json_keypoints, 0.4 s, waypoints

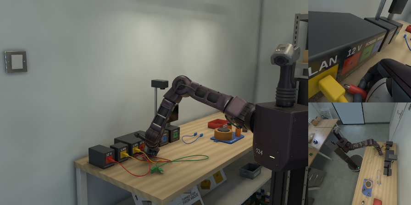R 344 -577 -3, 27 -30 -92, -74 -67 0, 2, tips 15 28 89, 16 48 91, 5 37 60, -8 34 53, -18 33 48. Base. Camera 932 765 574, -42 -89 -20, -90 43 1
{"arm": {"points": [311.6, -541.3, 106.9, 352.3, -569.9, -2.9, 336.0, -584.5, -2.9], "thumb": [15.1, 27.8, 89.3], "index": [15.7, 47.8, 90.6], "middle": [5.3, 36.7, 60.0], "ring": [-7.9, 33.6, 52.6], "little": [-17.6, 32.8, 48.1]}, "base": [0.0, 0.0, 0.000]}

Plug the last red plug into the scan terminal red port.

{"arm": {"points": [281.3, -523.1, 117.1, 326.4, -549.9, 8.7, 311.5, -563.1, 7.6], "thumb": [15.4, 31.6, 88.0], "index": [16.0, 44.5, 89.2], "middle": [5.3, 36.7, 57.3], "ring": [-7.8, 33.6, 50.7], "little": [-17.1, 32.8, 45.2]}, "base": [0.2, 0.0, 0.000]}
